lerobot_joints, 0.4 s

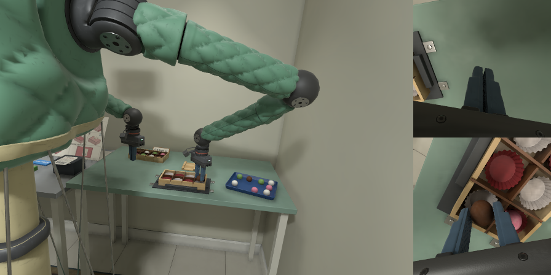R joints 59 69 -102 117 58 -60 96, 526 -397 61, 0 0 -100, 62 79 0, 29. L joints 73 22 -113 118 61 -73 88, 486 -56 123, 0 0 -100, 26 97 0, 2. Torso joints 927. Base. Camera -492 -586 541, 95 16 -26, 19 -98 9
{"right_j1.pos": 59.4, "right_j2.pos": 68.9, "right_j3.pos": -102.2, "right_j4.pos": 116.7, "right_j5.pos": 57.7, "right_j6.pos": -60.2, "right_j7.pos": 96.0, "right_grip.pos": 27, "left_j1.pos": 72.7, "left_j2.pos": 22.2, "left_j3.pos": -112.7, "left_j4.pos": 118.1, "left_j5.pos": 60.7, "left_j6.pos": -73.4, "left_j7.pos": 88.4, "left_grip.pos": 2, "t1.pos": 926.9, "forward.pos": 0.0, "left.pos": 0.0, "turn_left.pos": 0.0}

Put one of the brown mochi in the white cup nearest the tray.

{"right_j1.pos": 59.1, "right_j2.pos": 67.7, "right_j3.pos": -103.7, "right_j4.pos": 114.8, "right_j5.pos": 57.1, "right_j6.pos": -58.5, "right_j7.pos": 96.3, "right_grip.pos": 36, "left_j1.pos": 72.7, "left_j2.pos": 22.2, "left_j3.pos": -112.7, "left_j4.pos": 118.1, "left_j5.pos": 60.7, "left_j6.pos": -73.4, "left_j7.pos": 88.5, "left_grip.pos": 5, "t1.pos": 926.9, "forward.pos": 0.0, "left.pos": 0.0, "turn_left.pos": 0.0}
